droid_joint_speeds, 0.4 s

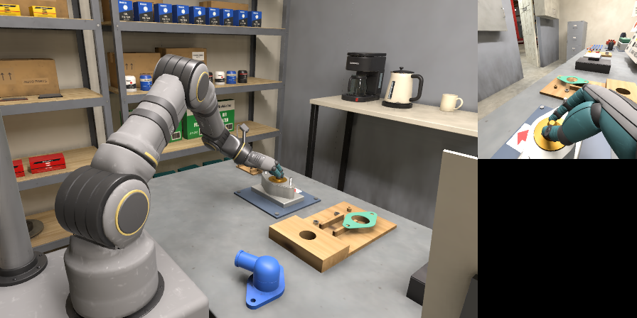R joints -27 47 13 85 101 -67 3, 590 177 895, 72 3 -70, 9 -100 5, 3, tips 14 26 105, 14 47 106, 5 37 57. Torso joints 513. Base. Camera -52 -458 1266, 58 74 -34, 79 -61 2

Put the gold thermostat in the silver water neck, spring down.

[0.00, 0.00, 0.00, 0.00, 0.00, 0.00, 0.00, 0.89, 0.000, -0.019, 0.003, -0.005, 0.021, 0.003, 0.000, 0.000, 0.000, 0.000, 0.000, 0.000, 0.000]
